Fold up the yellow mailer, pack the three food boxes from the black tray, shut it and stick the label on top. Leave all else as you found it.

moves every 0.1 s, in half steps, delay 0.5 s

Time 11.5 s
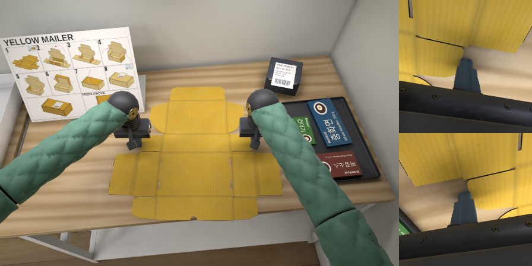C558 R537708365502600500400502503000e567633243 L438708367498600500400498502000e367625266

R467478496501500539500 L531474497500502460500
R463484497500500534500 L537480497500502466500
R455488496500500523500 L546484496500500477500
R448494498500500511500 L555486495500500489500
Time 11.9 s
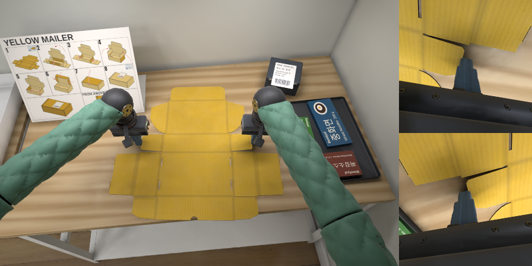C558 R536704365491600501400491504000e568632241 L439704367508600500400508502000e363627264

R451482501501500496500 L550482497500500504500
R446478497500500487500 L551478495501500513500
R437480496500500483500 L558480494501500515500
R433488496499500485500 L560486495501500515500
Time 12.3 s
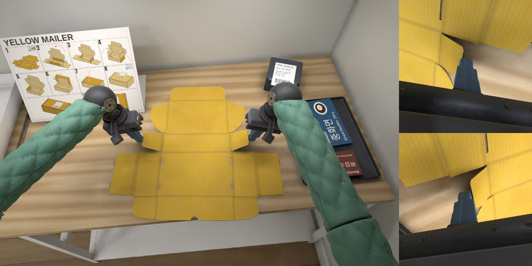C558 R532699365468595501405468503000e568633239 L443699367532595499405532503000e359631260

R439506498499500491500 L557504496
R449522500 L550522497
R460530500501500503500 L537530499500500496500
R471530498502500507500 L527528497500500494500e548482509
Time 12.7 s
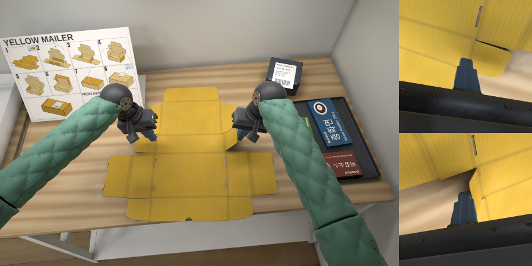C558 R522697365472596501404472503000e565635239 L454697367528596499404528503000e366630262

R484528496 L512526496500500494500
R491518497 L505514498503500499500
R499478497500500494500 L497476497500500504500
R508432496500500487500 L491430497500500511500
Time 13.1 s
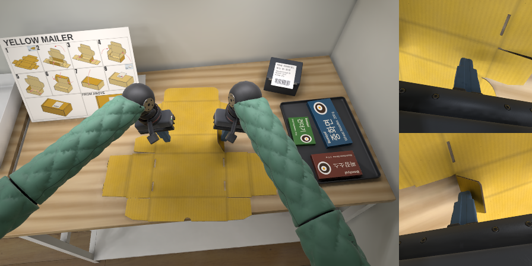C558 R511698365477597501403477503000e560638243 L465698366523597499403523503000e378626264

R522402498500500483500 L475402499501500515500
R536404490501500481500 L460404492501500520500
R551432459499500478500 L446432461501500522500
R558466424498500478500 L438466426500500523500e438514490
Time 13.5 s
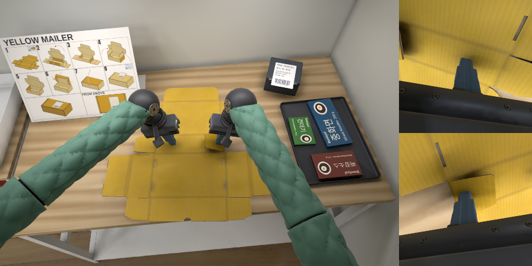C558 R507704365474597501403474503000e556640243 L469704366525597499403525503000e382626264

R560488401499500480500 L434490403499500521500e428526475
R556496397499500485500 L438496398498500516500
R552504394499500491500 L443506395
R548510394 L447512395499500504500
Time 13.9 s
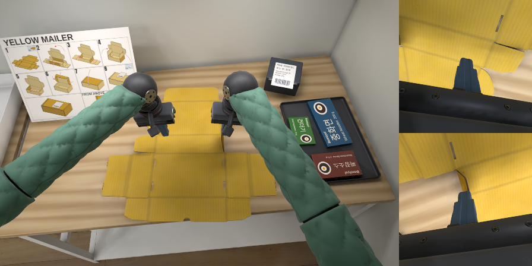C558 R512687364487599502401487503000e563635244 L463687365514599500401514503000e375623267

R543514396 L449516396
R540518398 L451520396
R540530400 L453532402e442534444
R534542415 L461544415
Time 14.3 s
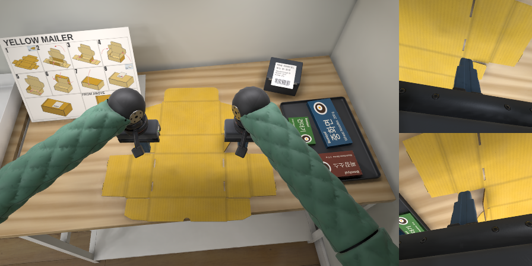C558 R524685345499600501400499503000e577629231 L450684347501600501400501503000e358629261

R522552442 L473552441
R511548470 L487550467
R502532488 L495534490
hold
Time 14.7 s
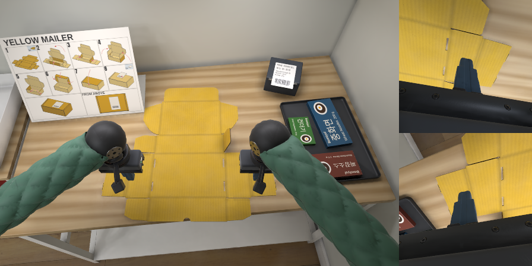C558 R533688324500600501400500503000e590622213 L440688326500600501400500503000e342639248

hold
hold
hold
hold
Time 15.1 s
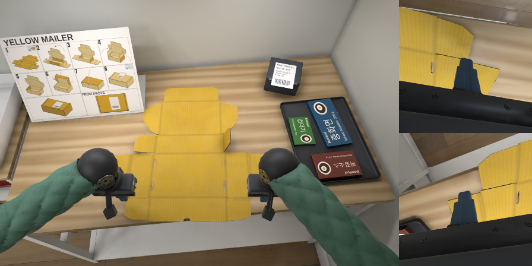C558 R537698313500600501400500503000e593620202 L435698316500600500400500503000e334644239

R498468499 L499474497
R494440504 L497450501
R478422524 L496432518
R457426546 L496430535
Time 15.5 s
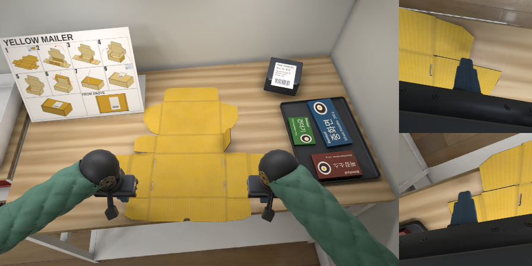C558 R537699313500600501400500503000e593620202 L435699316500600500400500503000e335644239

R436452570500498500500 L493448564e518464554
R421478586 L489470588
R414494594 L486486601
R414494594 L489492603
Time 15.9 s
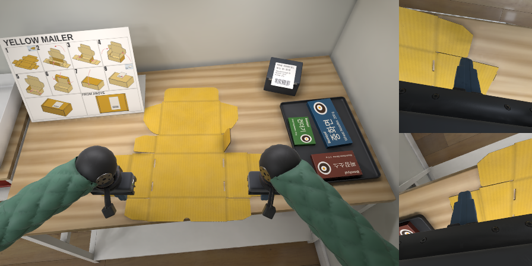C558 R536691314500600501400500503000e595618202 L435693316500600500400500503000e334644240

R415494590500500500500 L488494600
R415494590 L489494598502498501500
R415496590 L488502596
R418502587 L490514590e558456551
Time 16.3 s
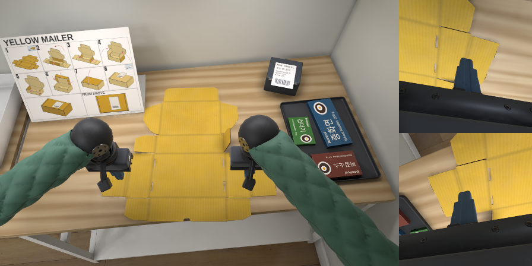C558 R523684329500600500400500502000e588623216 L434684331500600500400500503000e336638248

R429522576502498501500 L491532569e556464540
R444542558 L492548544e550480525
R467552530 L497550518
R485548511 L498540506
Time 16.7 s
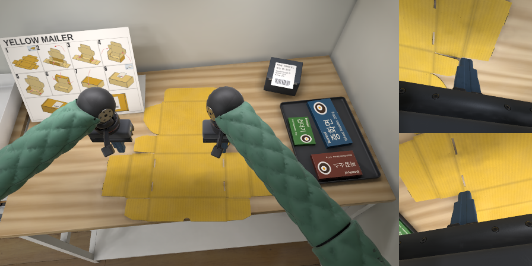C558 R507684349500600500400500502000e571632236 L432684352500600499400500502000e344630258

R500526500 L501518498
R501508496 L500504496
hold
R499498497
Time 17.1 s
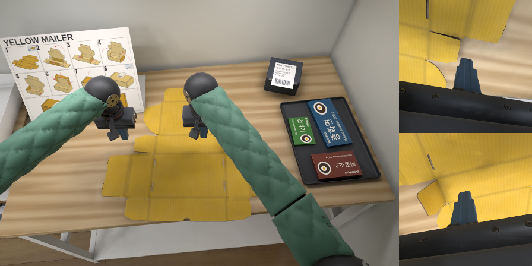C558 R494690364500600500400500501000e555636251 L431692365500600499400500502000e353624265

hold
hold
R499514497 L498514499
R501530498 L501530498
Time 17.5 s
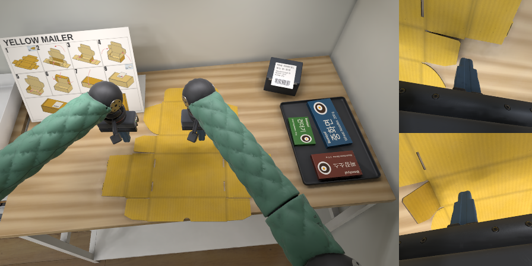C558 R493695365500600500400500501000e552638251 L431696366500600500400500502000e355625265

R501540498498500499500 L503542499
R501536498 L503536499501500498500
R499530497 L501528498
R499520497 L499520497
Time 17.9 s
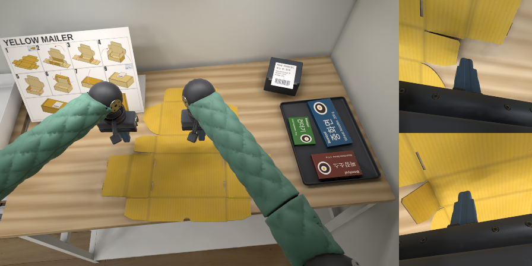C558 R493696365500600500400500501000e551638251 L431696366500600500400500502000e355625265

R499510497 L499512497
R499506497 L497508497
R499506497 L497506497
R501506498 L501506498
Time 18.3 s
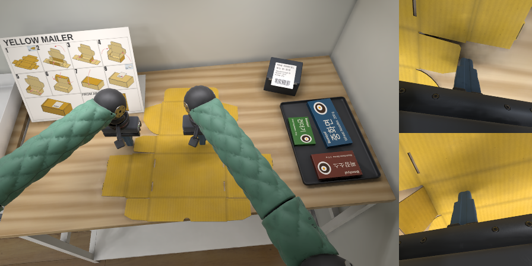C558 R493704365500600499400500501000e549640251 L431705366500600500400500502000e358627264

L508504496
L516502497
L520502497
L518500498
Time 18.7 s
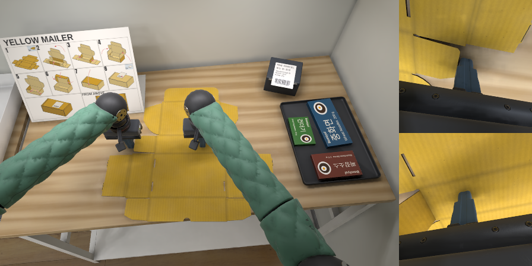C558 R493707365500600499400500501000e548641251 L431708366501600500400501502000e359627263

R498506499 L514498497
L511494498
L510490497
L508484496500500496500
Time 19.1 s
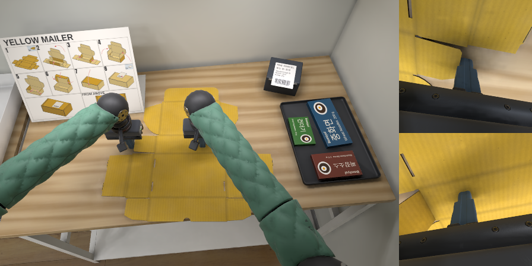C558 R493707365500600500400500501000e548641251 L433708366500600500400500502000e361627264

R498506495500500500500 L508480496500500487500
L508476496500500477500
L510474495500500466500e480508490
L512472496499500461500
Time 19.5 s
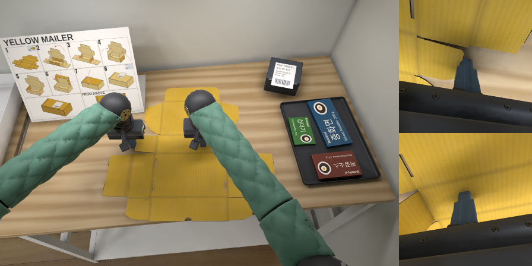C558 R494707365500600500400500502000e548641251 L434708366500600500400500502000e363627264

L516474497501500464500
L522478498501500468500
L530478499501500481500
L537478497
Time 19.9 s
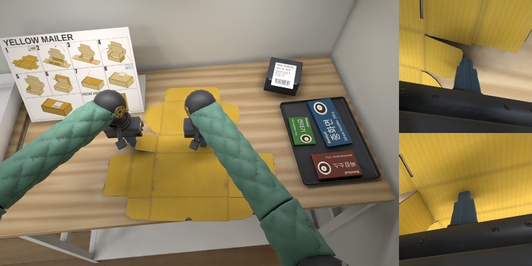C558 R494707365500600500400500502000e548641251 L435704366510599500401510502000e360628263

L548480497500500506500
L553482496501500515500
L559484496500500517500
L563490498501500515500
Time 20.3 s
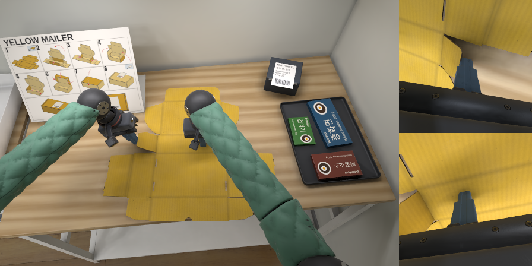C558 R494707365500600500400500502000e548641251 L439700366533594500406533502000e355632259

L558506498
L550518497
R495506496 L536526496499500497500
L525528496500500494500
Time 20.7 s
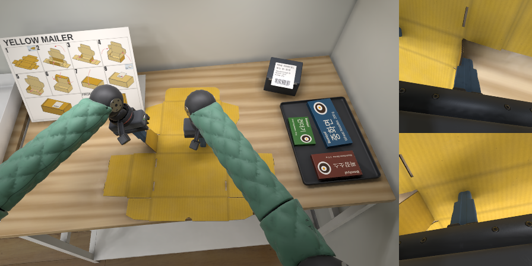C558 R494707365500600500400500502000e548641251 L449697366528596500404528502000e361630261

L511528498
R495498496 L506520496
R495462496 L499476497500500504500
R497418497 L488432498500500511500e493472525
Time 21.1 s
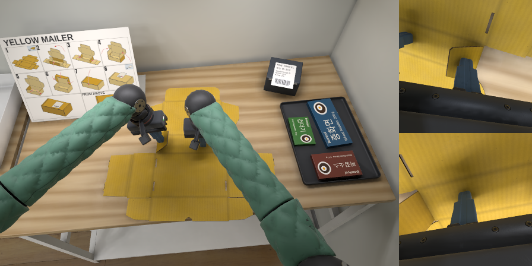C558 R494707365500600500400500502000e548641251 L459698366523597500403523501000e372627264

R499384497 L475400499501500515500
R505388491 L460402492501500520500
R536428473 L449432464501500522500
R571466454 L445466435499500521500
